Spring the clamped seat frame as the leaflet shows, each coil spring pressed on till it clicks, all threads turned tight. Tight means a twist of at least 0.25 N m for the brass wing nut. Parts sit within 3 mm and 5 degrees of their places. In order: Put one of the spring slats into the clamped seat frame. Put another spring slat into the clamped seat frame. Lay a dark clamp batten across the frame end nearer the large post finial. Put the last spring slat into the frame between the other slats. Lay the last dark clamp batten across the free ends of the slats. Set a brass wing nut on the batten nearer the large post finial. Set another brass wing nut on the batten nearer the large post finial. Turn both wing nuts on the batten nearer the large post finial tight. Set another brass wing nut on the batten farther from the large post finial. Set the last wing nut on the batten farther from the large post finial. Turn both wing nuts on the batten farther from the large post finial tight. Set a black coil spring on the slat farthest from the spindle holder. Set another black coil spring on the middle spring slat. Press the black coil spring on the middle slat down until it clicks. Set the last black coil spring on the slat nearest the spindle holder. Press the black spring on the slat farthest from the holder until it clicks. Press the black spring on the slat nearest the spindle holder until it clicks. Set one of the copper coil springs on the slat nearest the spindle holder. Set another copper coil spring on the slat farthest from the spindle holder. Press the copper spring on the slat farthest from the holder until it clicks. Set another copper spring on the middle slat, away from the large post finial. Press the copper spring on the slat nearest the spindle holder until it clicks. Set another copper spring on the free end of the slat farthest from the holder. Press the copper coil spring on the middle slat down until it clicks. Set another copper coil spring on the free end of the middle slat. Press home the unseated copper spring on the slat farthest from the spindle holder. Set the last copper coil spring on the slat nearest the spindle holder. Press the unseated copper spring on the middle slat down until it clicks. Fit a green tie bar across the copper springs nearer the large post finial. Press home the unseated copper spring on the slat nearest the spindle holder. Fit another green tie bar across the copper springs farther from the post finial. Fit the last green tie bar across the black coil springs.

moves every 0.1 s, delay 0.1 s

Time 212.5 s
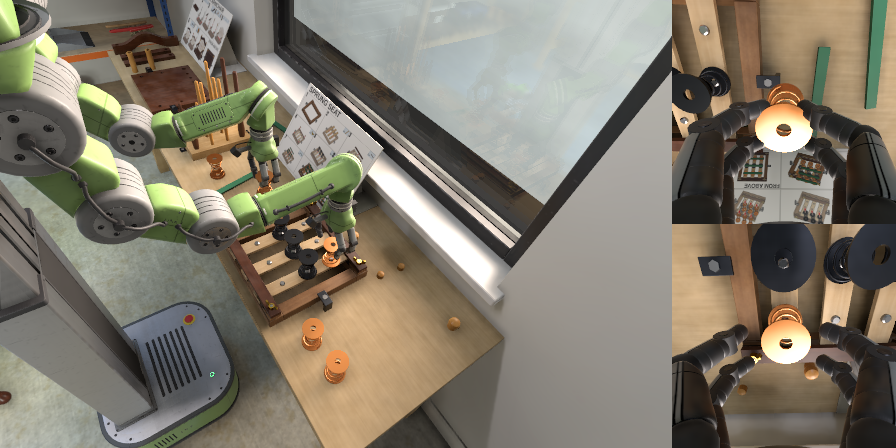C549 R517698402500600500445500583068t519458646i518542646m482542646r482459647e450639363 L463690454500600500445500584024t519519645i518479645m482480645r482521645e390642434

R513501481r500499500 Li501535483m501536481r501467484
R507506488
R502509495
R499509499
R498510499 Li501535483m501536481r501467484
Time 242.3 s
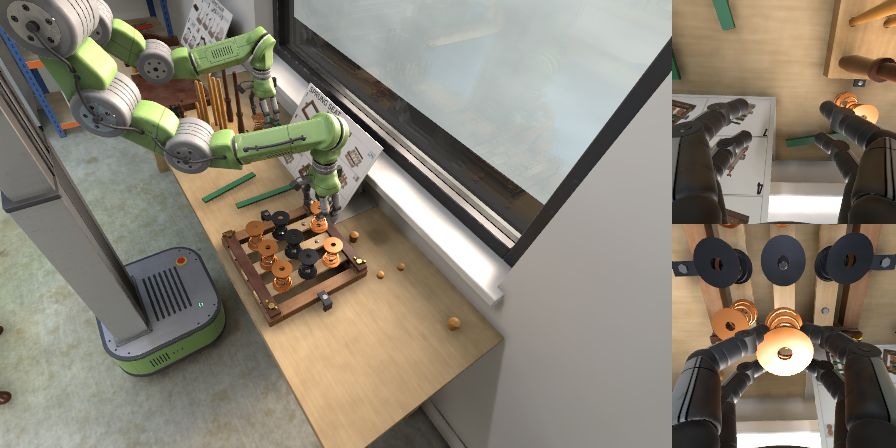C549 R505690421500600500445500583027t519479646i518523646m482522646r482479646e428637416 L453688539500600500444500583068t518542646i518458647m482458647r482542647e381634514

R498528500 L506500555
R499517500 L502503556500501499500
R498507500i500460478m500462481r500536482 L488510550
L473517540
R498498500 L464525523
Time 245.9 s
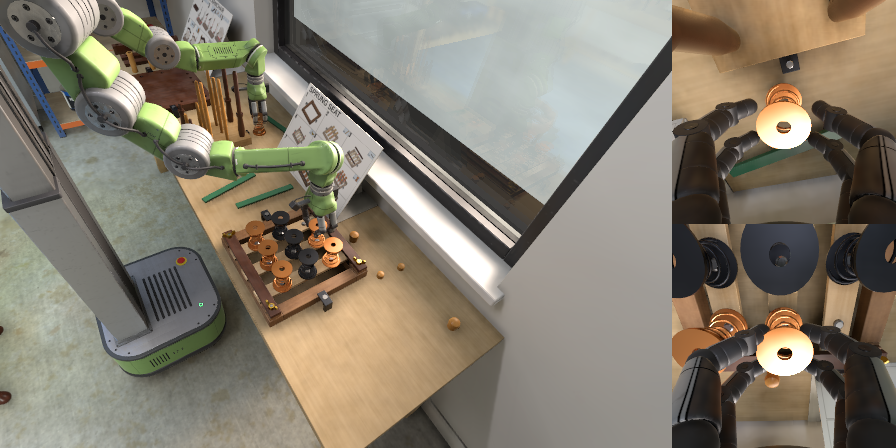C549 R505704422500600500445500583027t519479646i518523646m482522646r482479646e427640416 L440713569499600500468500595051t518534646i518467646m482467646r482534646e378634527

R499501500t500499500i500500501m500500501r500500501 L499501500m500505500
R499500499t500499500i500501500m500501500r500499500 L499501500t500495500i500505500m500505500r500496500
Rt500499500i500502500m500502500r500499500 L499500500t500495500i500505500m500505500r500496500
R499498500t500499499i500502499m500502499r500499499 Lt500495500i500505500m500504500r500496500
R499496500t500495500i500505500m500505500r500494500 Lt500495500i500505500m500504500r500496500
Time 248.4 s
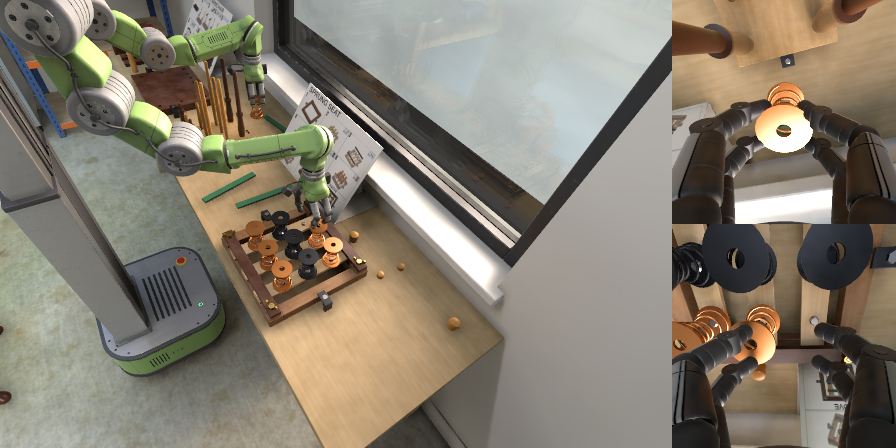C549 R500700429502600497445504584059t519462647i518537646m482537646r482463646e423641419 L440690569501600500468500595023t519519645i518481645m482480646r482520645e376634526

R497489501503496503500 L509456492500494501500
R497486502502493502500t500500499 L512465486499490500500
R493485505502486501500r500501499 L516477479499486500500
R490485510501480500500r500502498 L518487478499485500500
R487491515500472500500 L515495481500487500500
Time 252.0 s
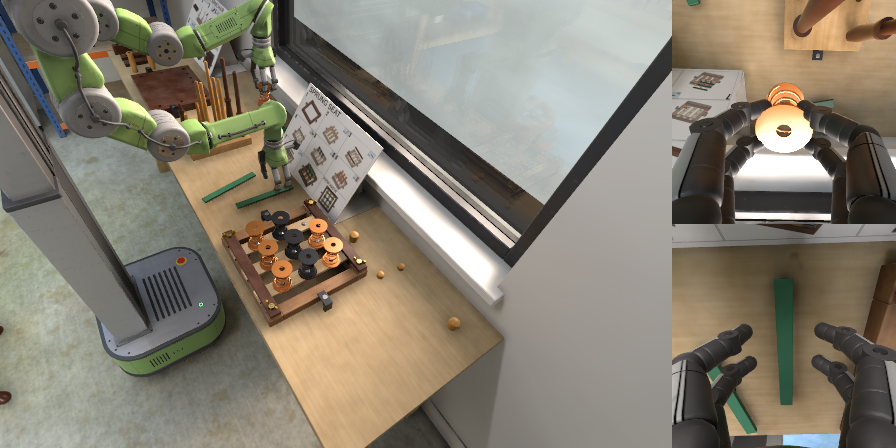C549 R468716480500600500555500417059t519462647i518537646m482537646r482462646e408642431 L450675558501600500445500583023t519519645i518481645m482480645r482520645e383629523

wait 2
L500498494i501535482m501536480r501465482
L501498488i501535482m501536480r501465482
L502499476500500501500i501535482m501536480r501465482
L504500466i501535482m501536480r501465482
L507502454i501535482m501536480r501465482
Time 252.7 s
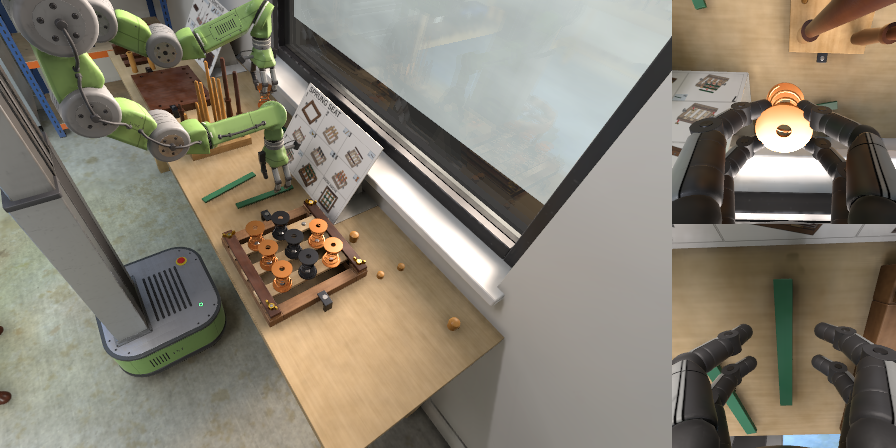C549 R468716480500600500555500417059t519462647i518537646m482537646r482462646e408642431 L451675554500600500445500583023t519519645i518481645m482480645r482520645e383630520

L507507448i501535482m501536480r501465482
L507516450i501535482m501536480r501465482
L505523459i501535482m501536480r501465482
L503521471i501535482m501536480r501465482
L502515483i501535482m501536480r501465482
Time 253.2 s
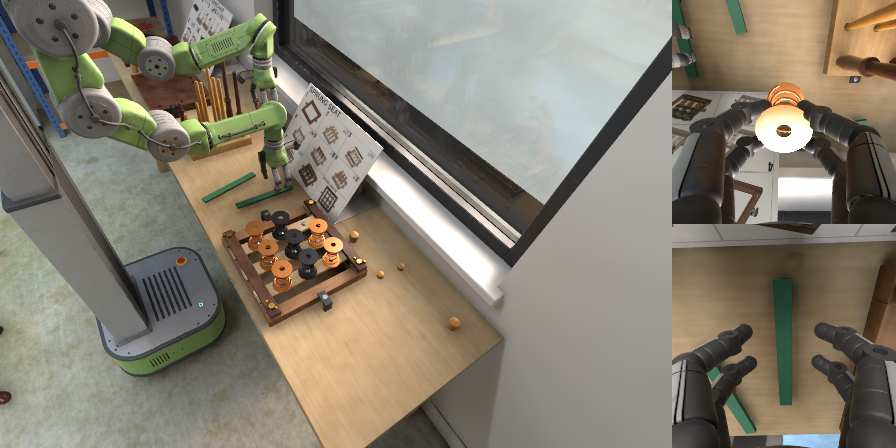C549 R468715479500600500555500417059t519462647i518537646m482537646r482462646e408642431 L454682529499600500445499583023t519519645i518481645m482480645r482520645e381635508

L500507492i501535482m501536480r501465482
Li501535482m501536480r501465482
Li501535482m501536480r501465482
Li502535482m501536480r501465482
R499501499t500503500i500497500m500497500r500503500 L499499500i502535482m501536480r502465482
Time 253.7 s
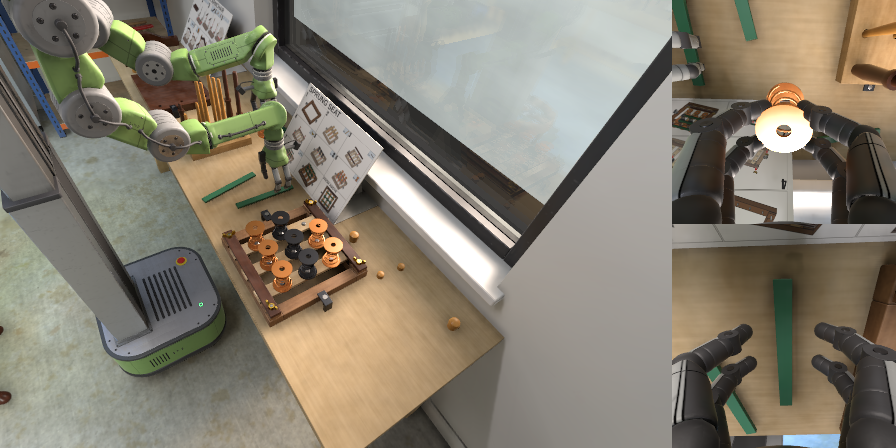C549 R468716479500600500555500417059t519462647i518537646m482537646r482462646e408642431 L454685526500600500445500583023t519519645i518481645m482480645r482520645e380636508

R499509499t500505500i500495500m500495500r500505500 Li502535482m502536480r502465482
R499517499500500501500t500505500 Li502535482m502536480r502465482
R499520500t500505500i500495500m500495500r500505500 Li502535482m502536480r502465482
R500518500t500505500i500495500m500495500r500505500 Li502535482m502536480r502465482
R499514500t500505500i500495500r500505500 Li502535482m502536480r502465482
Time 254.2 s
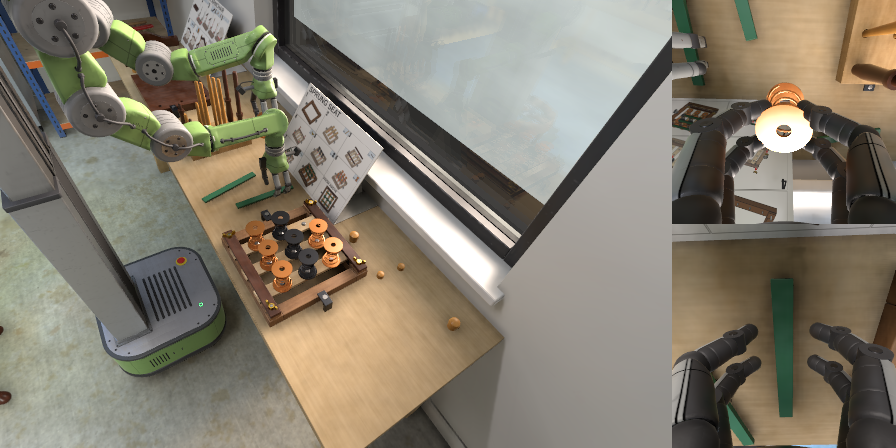C549 R468723479499600500555500417047t519469647i518532646m482532646r482468647e409642432 L454685526500600500445500583023t519519645i518481645m482480645r482520645e380636508

R499510499t500505500i500495500m500495500r500505500 Li502535482m502536480r502465482
R499505500501500499500t500505500i500495500m500495500r500505500 Li502535482m502536480r502465482
Rt500505500i500495500r500505500 Li502535482m502536480r502465482
R499500499t500505500i500495500m500496500r500505500 Li502535482m502537480r502465482
Rt500505500i500496500m500496500r500505500 Li502535482m502537480r502465482
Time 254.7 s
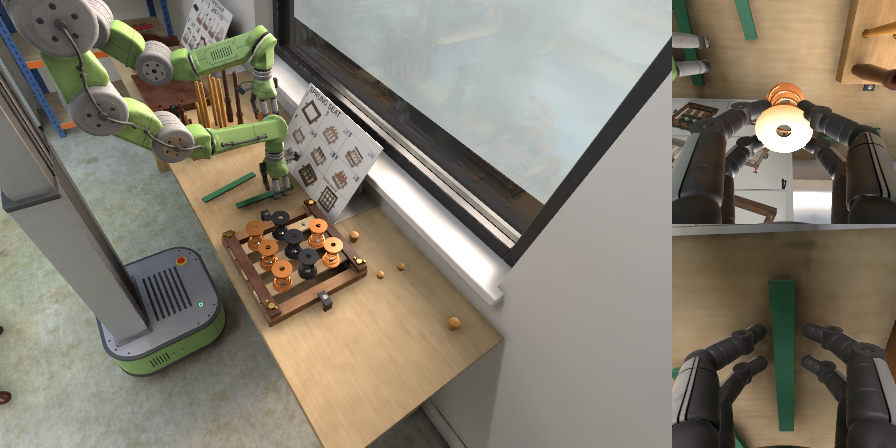C549 R468726479500600500555500417030t519477647i518524646m482525646r482476647e410643432 L454685526500600500445500583023t519519645i518481645m482480645r482520645e380636508

Rt500505500i500496500m500496500r500505500 Li502535482m502537480r502465482
Rt500505500i500496500m500496500r500505500 Li502535482m502536480r502465482
Rt500505500i500496500m500496500r500505500 Li502535482m502537480r502465482
Rt500505500i500496500m500496500r500505500 Li502535482m502537480r502465482
Rt500501500i500500501m500496500r500505500 Li502535482m502537480r502465482
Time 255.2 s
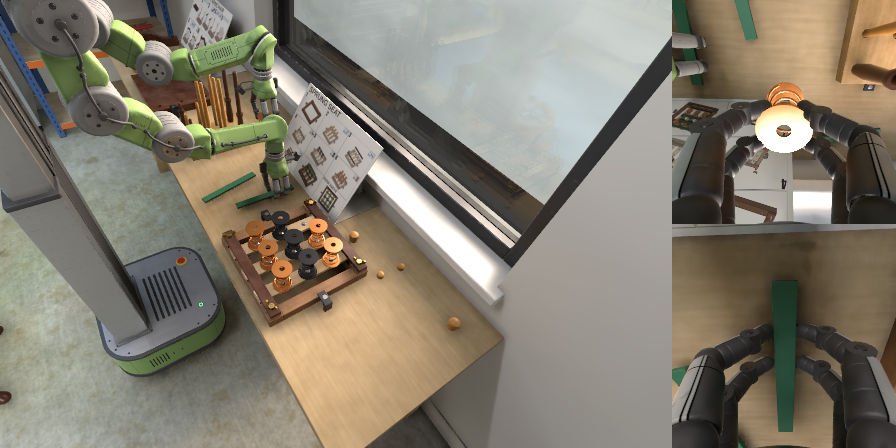C549 R468726479500600500555500417019t519484647i518520647m482519647r482483647e410643432 L454685526500600500445500583023t519519645i518481645m482480645r482520645e380636508

Rt500501500i500499500m500499500r500501500 Li502535482m502537480r502465482
R499500500t500511495i500484494m500485494r500515494 Li502535482m502537480r502465482
Rt500522489i500469485m500471486r500528485 Li502535482m502537480r502465482
Rt500528484i500461477m500462478r500538477 Li502535482m502537480r502465482
Rr500536478 Li502535482m502537480r502465482
Rt500526486 Li502535482m502537479r502465482
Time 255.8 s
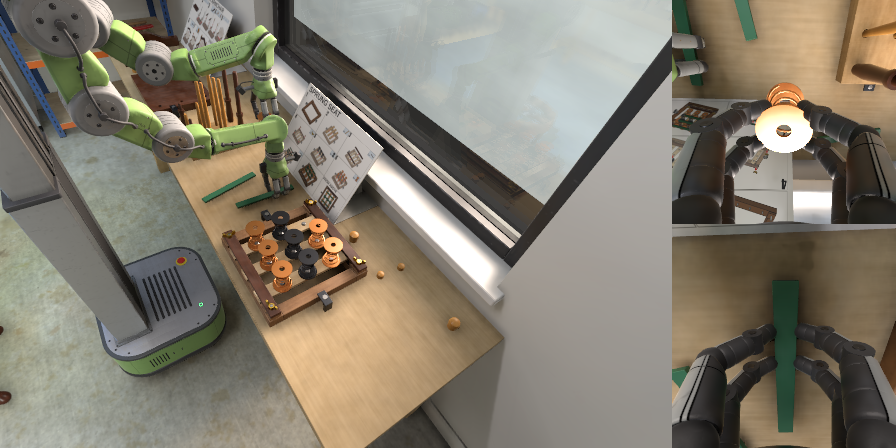C549 R468727479500600500555500417015t519486646i518518646m482517646r482485646e410643432 L454685526500600500445500583023t519519645i518481645m482480645r482520645e380636508

Rr500535479 Li502535482m502537479r502465482
Li502535482m502537479r502465482
Li502535482m502537480r502465482
Li502535482m502537480r502465482
R499498499 Li502535482m502537479r502465482
R499494499 Li502535482m502537479r502465481
R500488497500501500500 Li502535482m502537479r502465481
R503478490500505500500 Li502535482m502537479r502465482
R505468481500509500500 Li502535482m502537479r502465482
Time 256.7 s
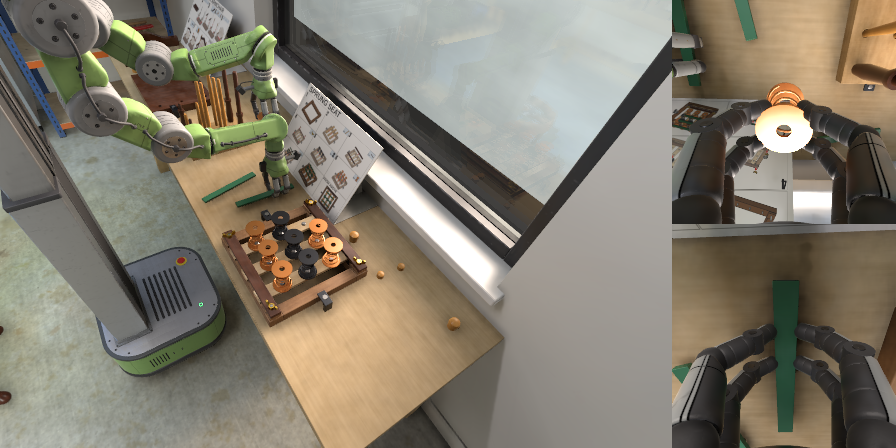C549 R468724478500600500554500416015t519487646i518518646m482517646r482486646e408643431 L454685526500600500445500583023t519519645i518481645m482480645r482520645e380636508

R509458471500514500500 Li502535482m502537479r502465482
R512453461499519500500 Li502535482m502537479r502465482
R515451452499524501500 Li502535482m502537479r502465482
R517454446499527501500 Li502535482m502537479r502465482
R518463443499528501500 Li502535482m502537479r502465482
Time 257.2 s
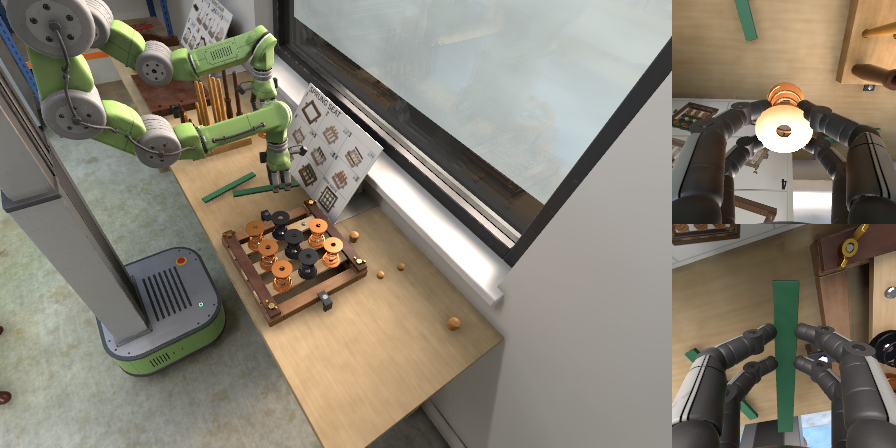C549 R473702460500600501525501403015t519487646i518518646m482517646r482486646e405640422 L454685526500600500445500583023t519519645i518481645m482480645r482520645e380636508

R518473442499528501500 Li502535482m502537479r502465482
R518484442499528501500 Li502535482m502537479r502465482
R518492443499528501500 Li502535482m502537479r502465482
R518497443499528500500 Li502535482m502537479r502465482
R518499443498528500500 Li502535482m502537479r502465482
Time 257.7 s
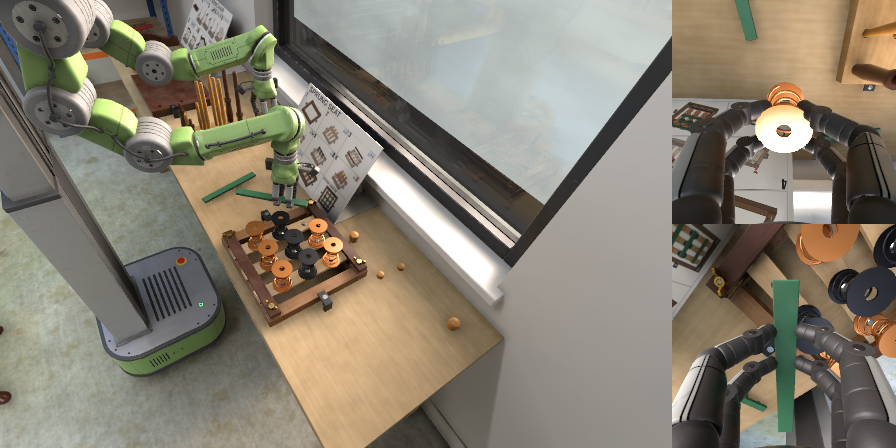C549 R481692433500600502481502402015t519487646i518518646m482517646r482486646e406638417 L454685526500600500445500583023t519519645i518481645m482480645r482520645e380636508

R518500442498528500500 Li502535482m502537479r502465482
R518499442499528500500 Li503535482m502537479r502465482
R517499444499528500500 Li503535482m502537479r503465482
R516499448499526500500 Li503535482m502537479r503465482
R514499456499522500500 Li503535482m502537479r503465482
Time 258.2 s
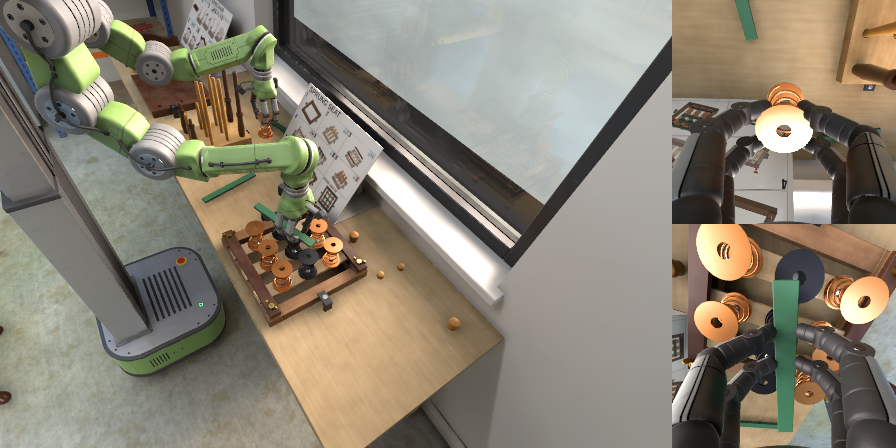C549 R491692401500600501433500426015t519487646i518518646m482517646r482486646e416637409 L454685526500600500445500583023t519519645i518481645m482480645r482520645e380636508

R510499465499518500500 Li503535482m502537479r503465482
R506498476499512500500 Li503535482m503537479r503465482
R503498485499507499500 Li503535482m503537479r503465482
R501499493 Li503535482m503537479r503465482
Li503535482m503537479r503465482
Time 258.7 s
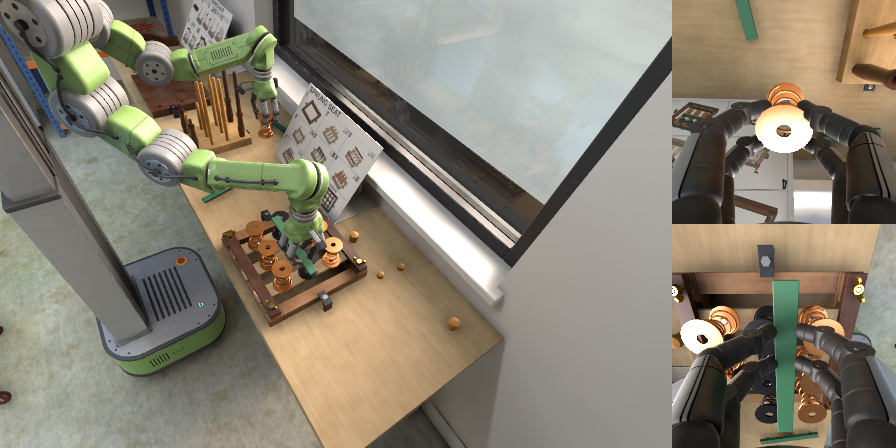C549 R495692387500600500417500444015t519487646i518518646m482517646r482486646e420636405 L454685526500600500445500583023t519519645i518481645m482480645r482520645e380636508

R499499501500500500500 Li503535482m503537479r503465482
R498499501 Li503535482m503537479r503465482
Li503535482m503537479r503465482
Li503535482m503537479r503465482 B501494500
Li503535482m503537479r503465482 B502484500
Li503535482m503537479r503465482 B503472500
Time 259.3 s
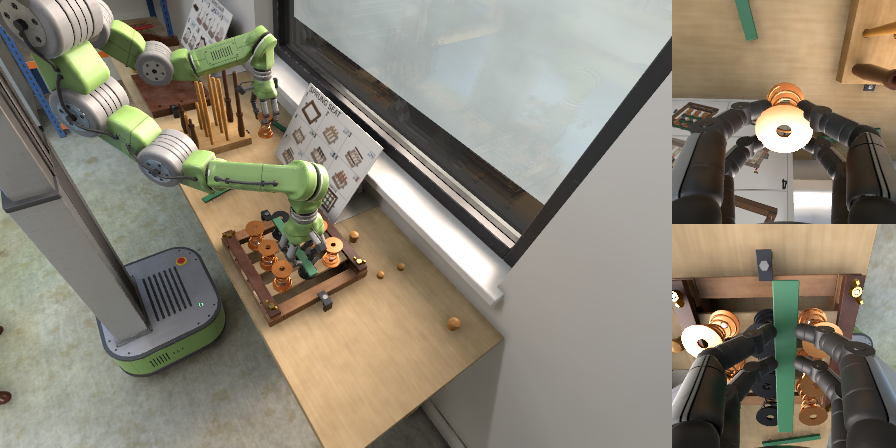C549 R495692386500600500417500444015t519487646i518518646m482517646r482486646e421636404 L454685525500600500445500583023t519519645i518481645m482480645r482520645e381636507

Li503535482m503537479r503465482 B505462500
Li503535482m503537479r503465482 B506453500
Li503535482m503537479r503465482 B507448499
Li503535482m503537479r503465482 B507445499
Li503535482m503537479r503465482 B507445499
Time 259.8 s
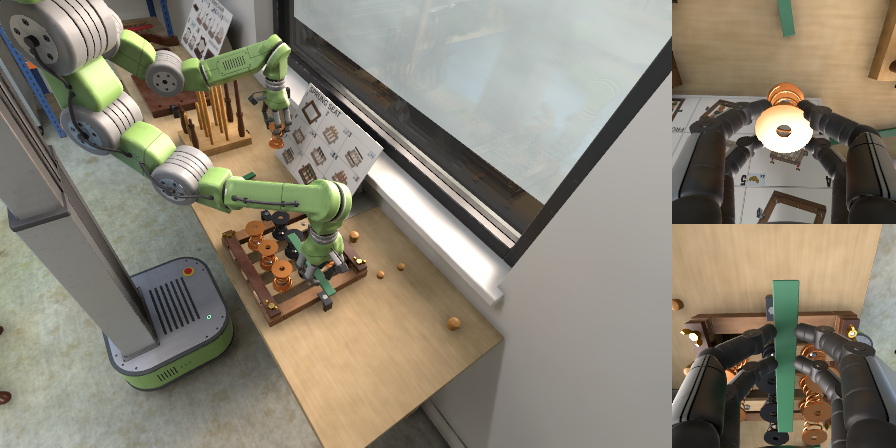C549 R510692368500600500417500444015t519487646i518518646m482517646r482486646e437636384 L470686507500600500445500583023t519519645i518481645m482480645r482520645e398636487

Li503535482m503537479r503465482 B506447500
Li503535482m503537479r503465482 B506452500
Li503535482m503537479r503465482 B505460500
Li503535482m503537479r503465482 B504470500
Li503535482m503537479r503465482 B502481500
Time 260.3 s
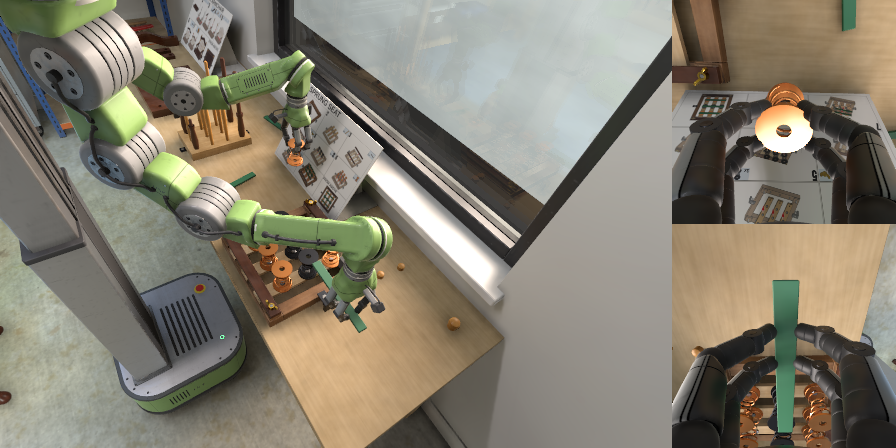C549 R526692349500600501417500444015t519487646i518518646m482517646r482486646e452636367 L486685488499600500445499583023t519519645i518481645m482480645r482520645e412636470

Li503535482m503537479r503465482
Li503535482m503537479r503465482
Rt499525487m500463478 Li503535482m503537479r503465482
Li503535482m503537479r503465482
Li503535482m503537479r503465482
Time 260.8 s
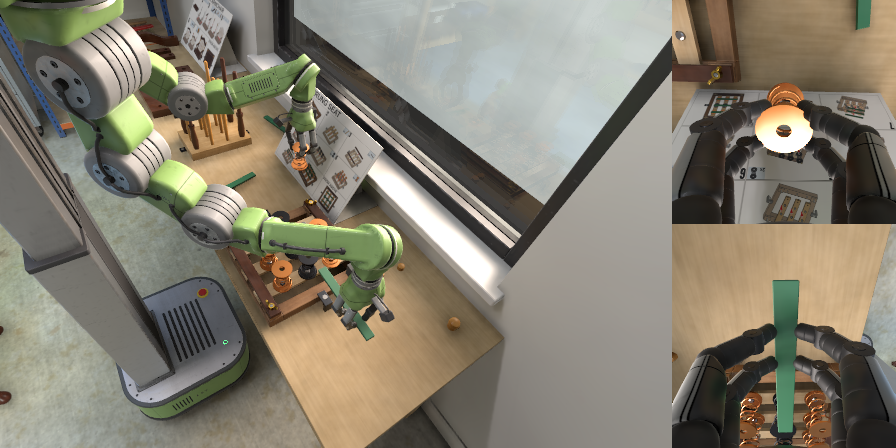C549 R528692348500600500417500444015t519486646i518518646m482517646r482486646e453636365 L487685487500600500445500583023t519519645i518481645m482480645r482520645e413636468

Li503535482m503537479r503465482
Li503535482m503537479r503465482
Lt498477490i503535482m503537479r503465482
Li503535482m503537478r503465482
Li503535482m503537478r503465482
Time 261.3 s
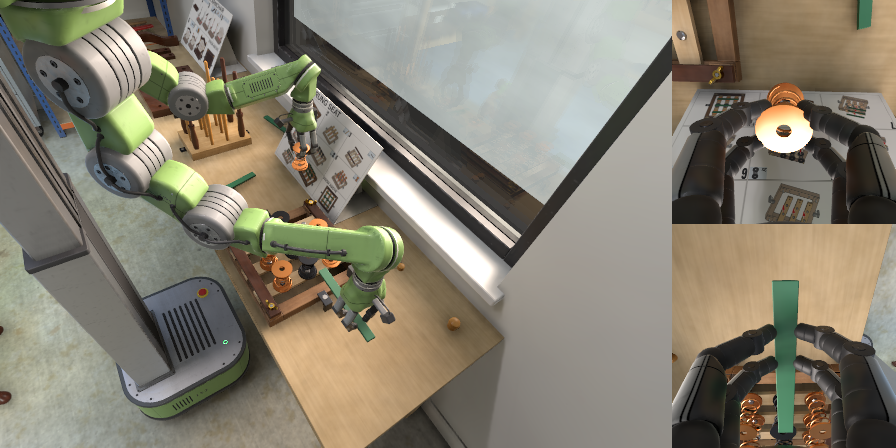C549 R528692347500600500417500444015t518486646i518518646m482517646r482486646e453636365 L488685486499600500445500583023t518519645i518481645m482480645r482520645e414636468

Li503535482m503537478r503465482
L499499497t499476489i503534482m503537479r503465482
L500499492i503534482m503537479r503465482
L502499483i503534482m503537479r503465482
L503499474i503534482m503537479r503465482
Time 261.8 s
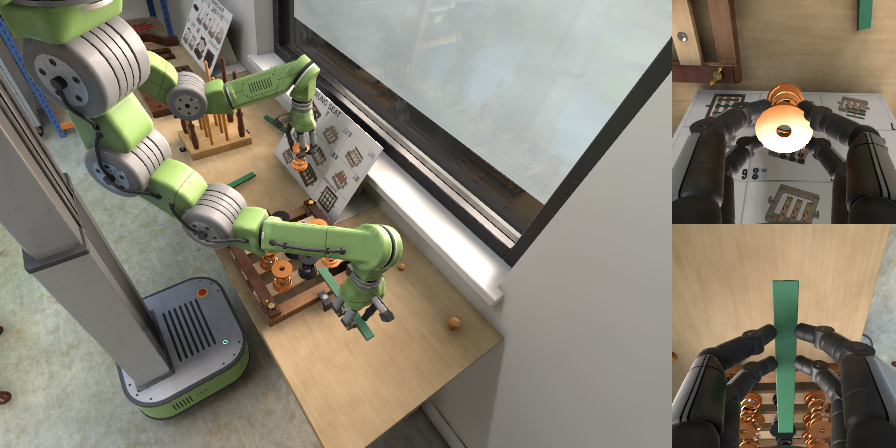C549 R528692347500600500417500444015t518486646i518518646m482517646r482486646e453636365 L488685484500600500445500583023t518519645i518481645m482480645r482520645e414636467

L504499463i503534482m503537479r503465482
L505499453i503534482m503537479r503465482
L507499445i503534482m503537479r503465482
L508501441i503534482m503537479r503465482
L508507444i503534482m503537479r503465482
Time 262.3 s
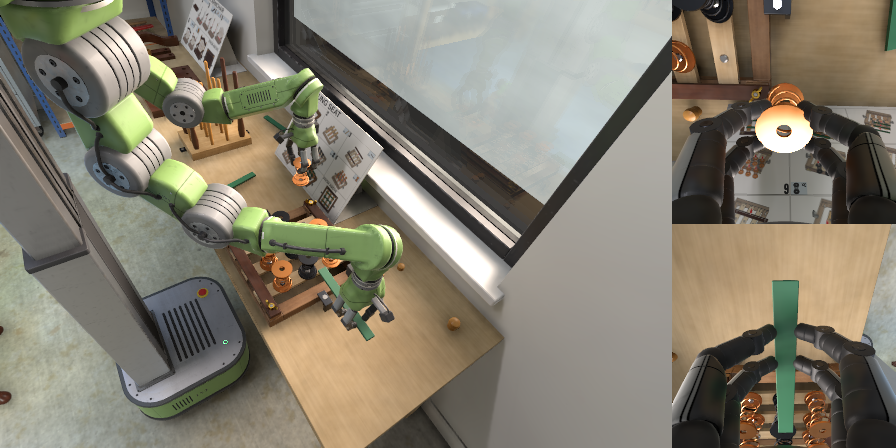C549 R528692347500600500417500444015t518486646i518518646m482517646r482486646e453636365 L490686464500600500445499583023t518519645i518481645m482480645r482520645e414637460

L506516450i503534483m503537479r503465482
L505524460499500499500i503534483m503537479r503465482
L503529471i503534482m503537479r503465482
L501527482i503534482m503537479r503465482
L499519492i503534483m503537479r503465482
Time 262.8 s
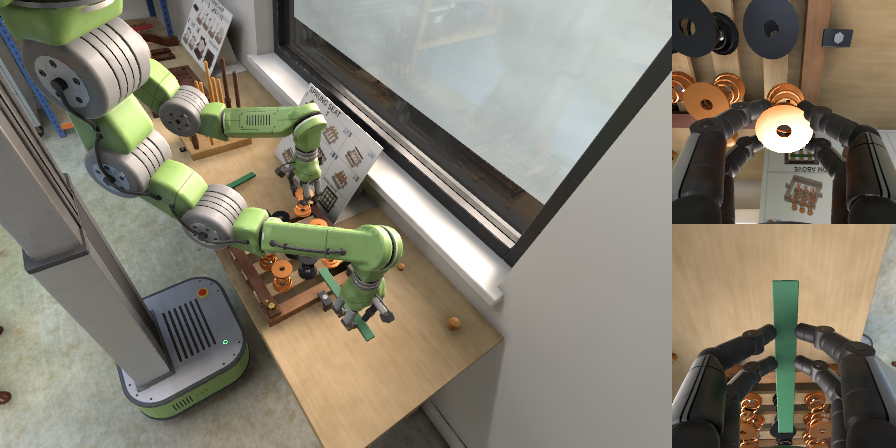C549 R528692347500600500417500444015t518486646i518518646m482517646r482486646e453636365 L493697439499600500445499583023t518519645i518481645m482480645r482520645e417636449

L499509498i503534483m503537479r503465482
L499503500i503534483m503537479r503465482
Li503534483m503537479r503465482
Li503534483m503537479r503465482
Li503534483m503537479r503465482
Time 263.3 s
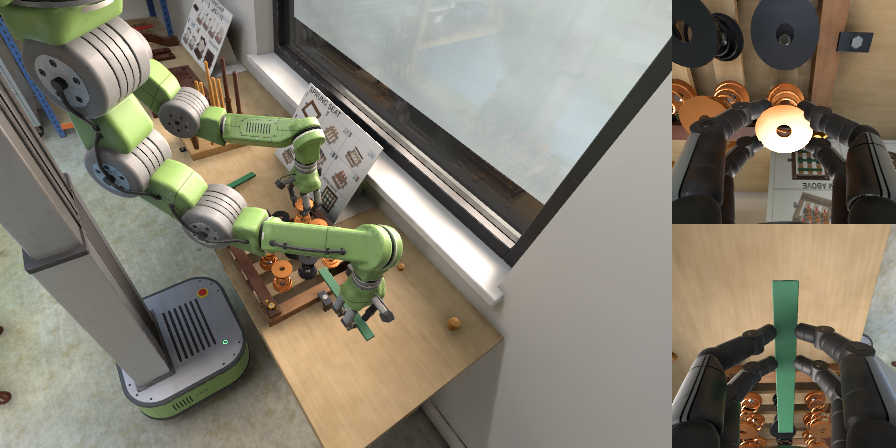C549 R528692347500600500417500444015t518486646i518518646m482517646r482486646e453636365 L493701438500600500445500583023t518519645i518481645m482480645r482520645e417636449

L499501500i503534483m503537479r503465482
L500503500i503534483m503537479r503465482
L500505500i503534483m503537479r503465482
L500505500i503534483m503537479r503465482
L499504500i503534483m503537479r503465482
L499503500i503534483m503537479r503465482
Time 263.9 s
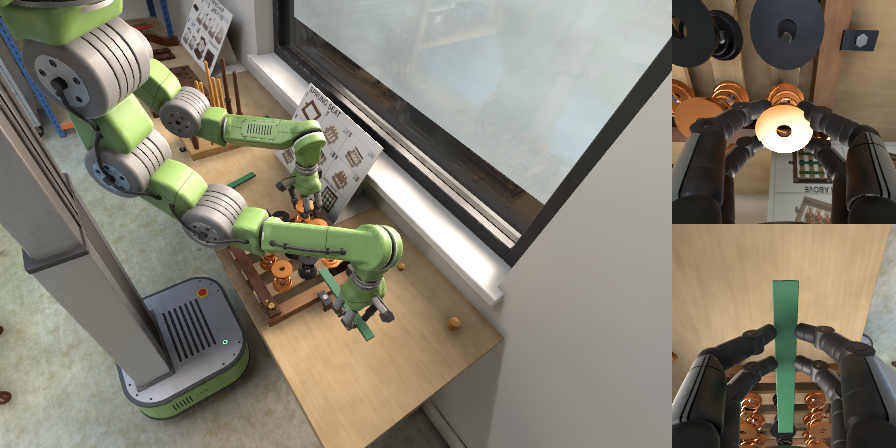C549 R528692347500600500417500444015t518486646i518518646m482517646r482486646e453636365 L494703438500600500445500583023t518519645i518481645m482480645r482520645e417636449

L498503500i503534483m503537479r503465482
Li503534483m503537479r503465482
Li503534483m503537479r503465482
Rt501525488i499462477 Li503534483m503537479r503465482
Lt499477490i503533484m503535480r503467483
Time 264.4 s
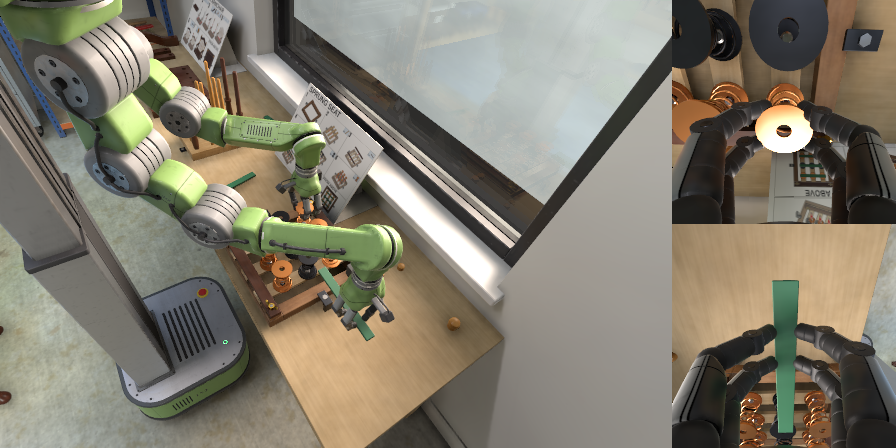C549 R528692347500600500417500444015t518486646i518518646m482517646r482486646e453636365 L494704438500600500445500583023t518519645i518481645m482480645r482520645e417636449

L499500500t499489496i502517494m502518493r502483494
L499501500t500501500i500501500m500501500r500499500
Li500499500m500499500r500501500
L498500501t500501500i500499500m500499500
L498499501t500501500i500498500m500499500r500501500
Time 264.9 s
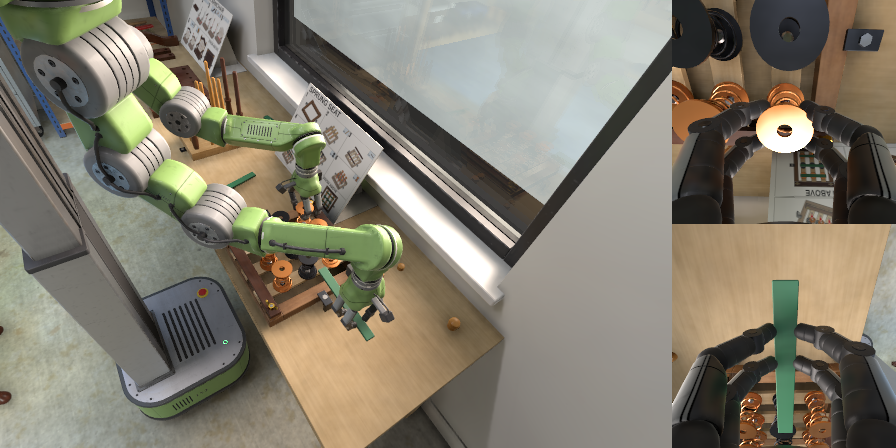C549 R528692347500600500417500444015t519486646i518517646m482517645r482485646e453636365 L494704438500600500445500583028t519522646i518479646m482478646r482523646e418636449

L498497501501500500500t500502500i500497500m500498500r500502500
L498495501t500510500i500489500m500490500r500510500
L498493500t500513500i500486500m500487500r500513500
L498490500i500489501m500489501r500510501
L498486500t500504501i500496501m500495501r500504501
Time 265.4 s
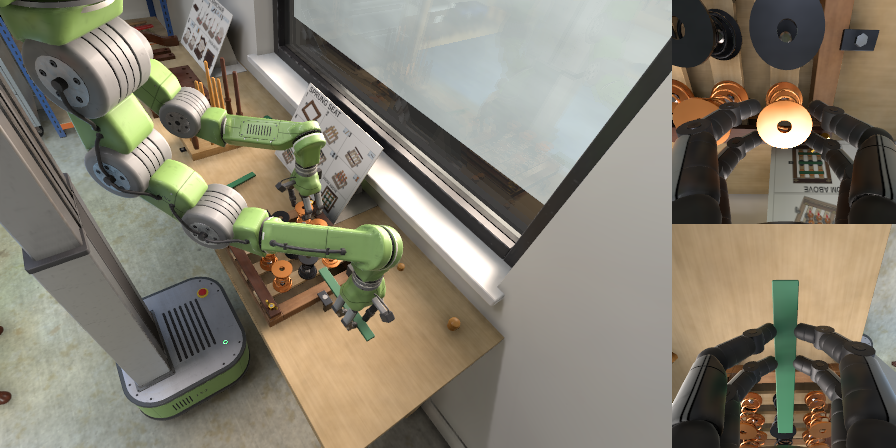C549 R528692347500600500417500444015t519486646i518517646m482517645r482485646e453636365 L494702438500600501445500583053t519534646i518466646m482466646r482534646e417636449

L495485505t500500501m500500501r500500501
L490488512m500501500
L487494517r500499500
L487499517
L490505512
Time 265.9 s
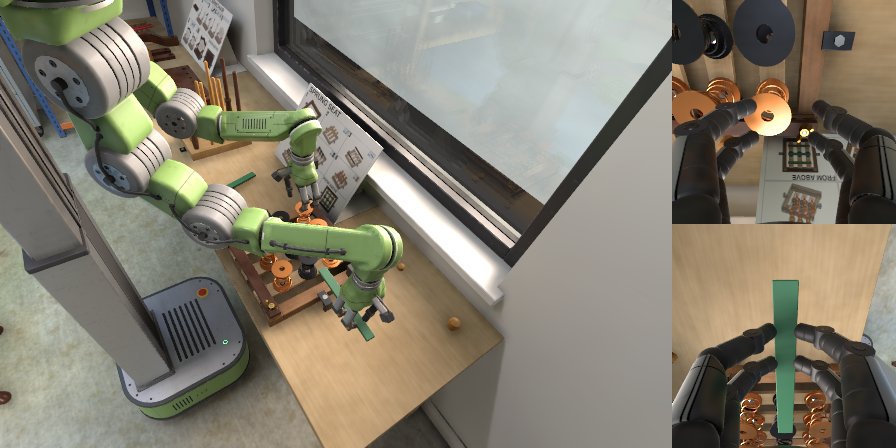C549 R528692347500600500417500444015t519486646i518517646m482517645r482485646e453636365 L491697443500600500445500583053t519534647i518466647m482466647r482534647e414638451

L495508505
L498509501
L499509501
L498512502
L497515502i500498501
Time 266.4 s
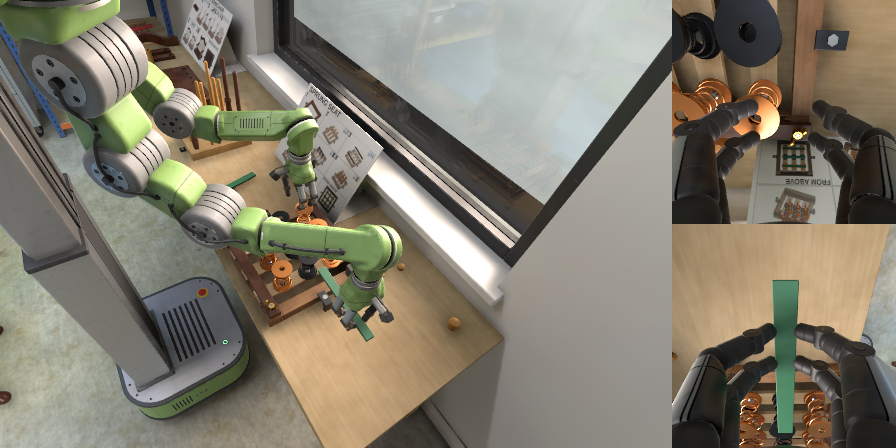C549 R528692347500600500417500444015t519486646i518517646m482517645r482485646e453636365 L490699444501600499445501583051t519534647i518468645m482468646r482534647e412639452

L496516502m500498501
L496515503i500496502m500497502
L496515503m500496502
Li500495503m500495503
L496508503i500494504
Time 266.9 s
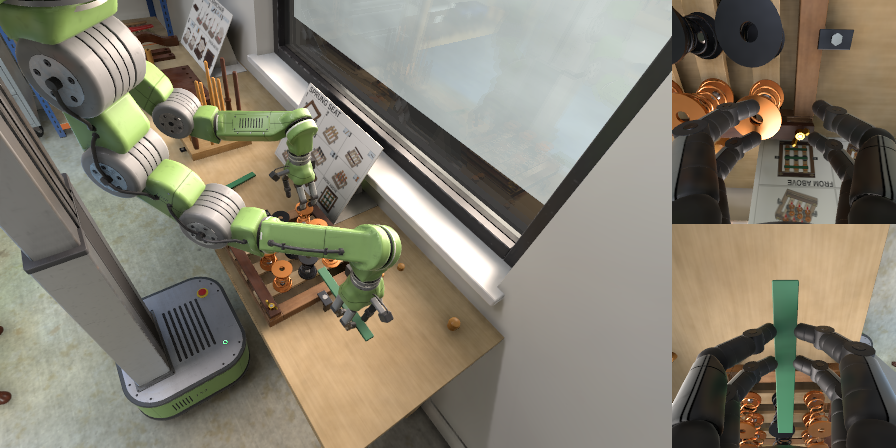C549 R527692347500600500417500444015t519486646i518517646m482517645r482485646e453636365 L490700444502600498445503584050t519534647i518469645m482469645r482534647e412639453

L496498503i500493504m500494503
L496492504m500494502
L497490505m500496501
L496488509i500500499m500501500
L493487514i500503499m500503499
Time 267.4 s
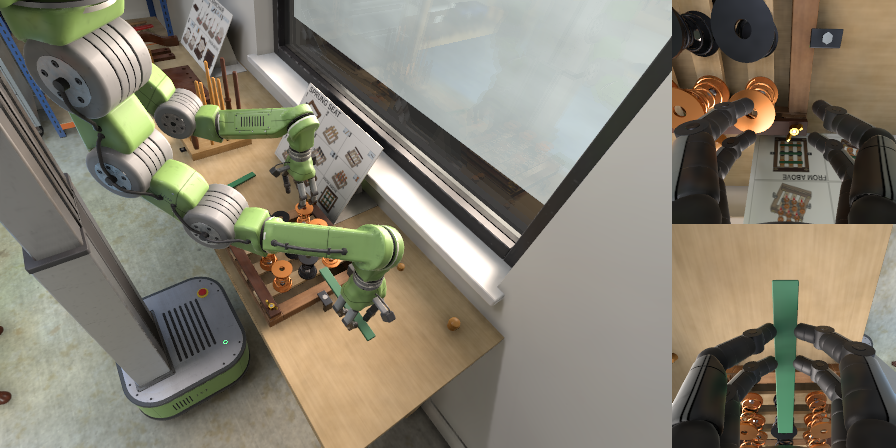C549 R529692347500600500417500444015t519486646i518517646m482517645r482485646e453636365 L489697447500600500445500583056t519534647i518463648m482463648r482534647e411640453

L493488515i500503499
L495493513i500502499
L497498508
hold
hold
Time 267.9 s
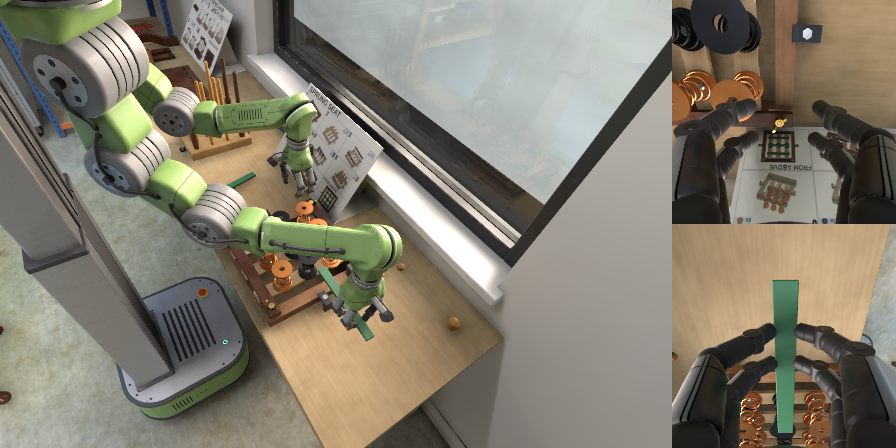C549 R528692347500600500417500444015t519486646i518517646m482517645r482485646e453636365 L487693452500600500445500583053t519534647i518466647m482466647r482534647e410640455

hold
Rt499525486r500535480
B501503500
B504512500
B508525500
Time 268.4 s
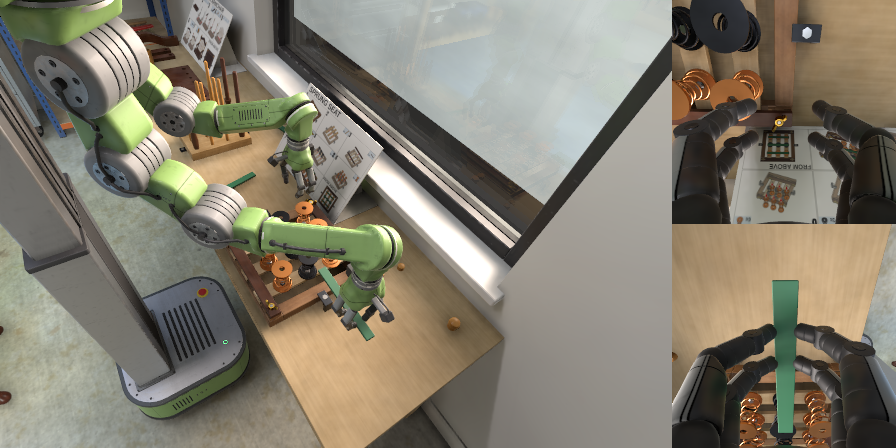C549 R528692348500600501417500444015t518486646i518517646m482517645r482485646e453636367 L487693453500600501445499583053t519534647i518466647m482466647r482534647e410640457

B512537499
B515548499
B518556500
B520562500
B521564500
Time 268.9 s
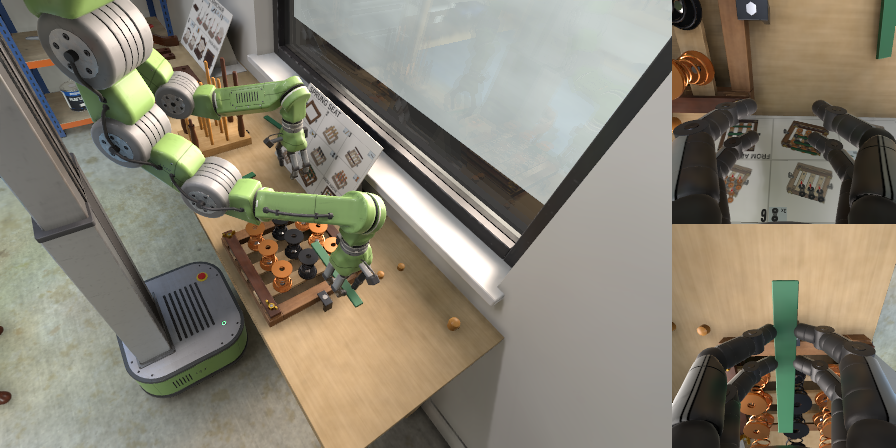C549 R522692371500600500417500444015t518486646i518517646m482517645r482485646e447636386 L481693476500600501445500583053t519534647i518466647m482466647r482534647e405640475

B520564499
B520561500
B518556500
B515548500
B512539499
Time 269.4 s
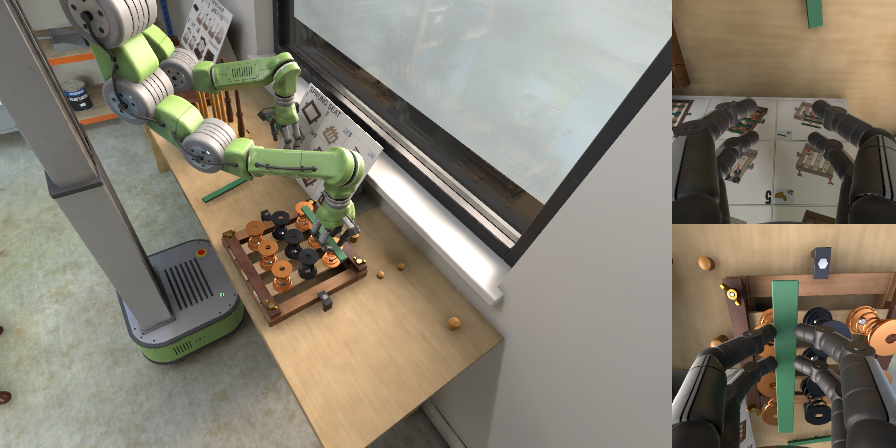C549 R512692404500600500417500445015t518486646i518517646m482517645r482485646e438636422 L472694510500600500445500583053t519534647i518466647m482466647r482534647e395640512

B509527500
B505514500
hold
hold
hold
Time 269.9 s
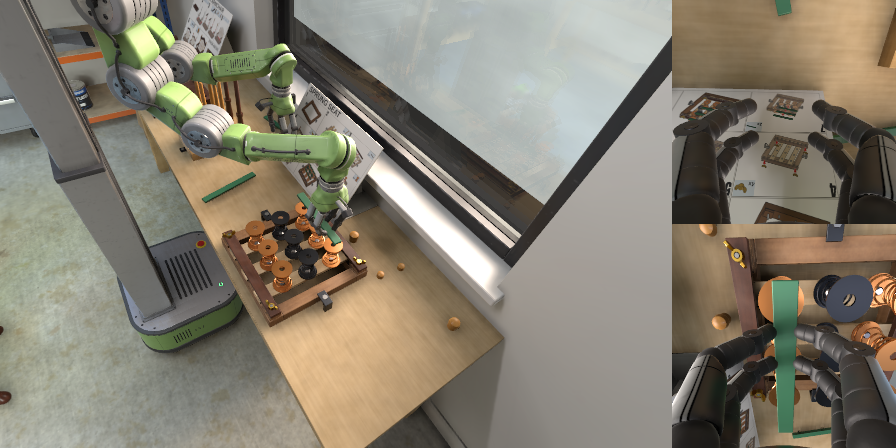C549 R510692412500600500417500445015t518486646i518517646m482517645r482485646e436636430 L470693517500600500445500584053t519534647i518466647m482466647r482534647e393640520

hold
hold
hold
hold
hold
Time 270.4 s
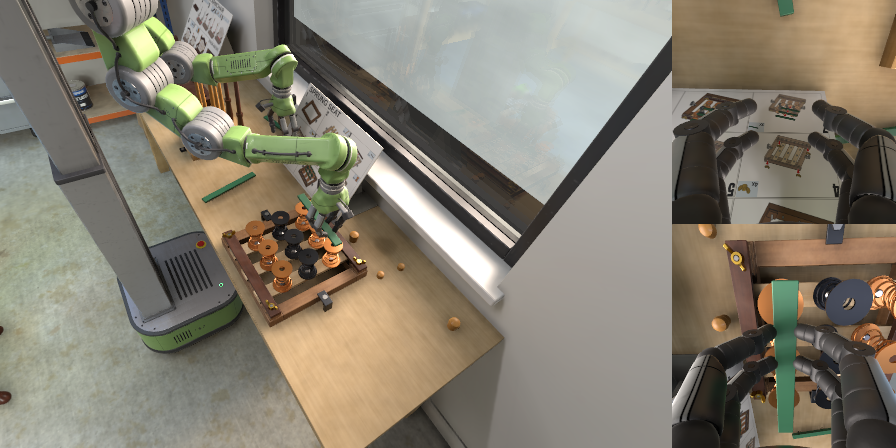C549 R510692412500600500417500445015t518486646i518517646m482517645r482485646e436636430 L470693517500600500445500583053t519534647i518466647m482466647r482534647e393640519

hold
R499503501 L498494503500503500500t500496500i500503500m500504500r500497500
R499506504 L496488510500506500500t500495500i500505500m500506500r500495500
R498507505 L493477521499511500500t500495500i500505500r500495500
R498506503 L490470531499517500500t500495500i500505500m500506500r500495500
